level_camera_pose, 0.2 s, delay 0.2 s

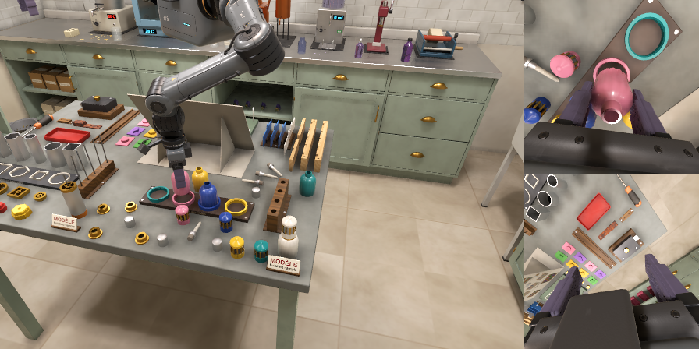R -856 258 1383, 0 100 0, -69 0 72, 94. L -257 647 868, 0 100 0, -28 0 96, 54. Base. Camera 751, 0 59 81, 100 0 0
R286565596500600500431500572094 L436662467500600500472500596054 B500500500

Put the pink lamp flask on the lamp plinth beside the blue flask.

L436667467500600500472500596048
